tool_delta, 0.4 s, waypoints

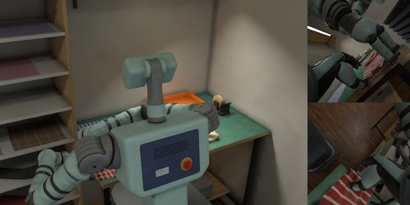R -231 982 1263, 50 82 28, -72 58 -39, 43, tips 13 12 104, 17 68 106, 4 67 105. L -272 983 1334, 54 78 30, -69 62 -38, 44, tips 13 -11 104, 18 -68 105, 4 -68 105. Base. Camera 1013, 1 44 90, 100 -2 0

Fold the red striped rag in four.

R499513519500500500502t500499500i500500500m500500500 L500513518500500500499t500500500i500500500m500500500 B500500500
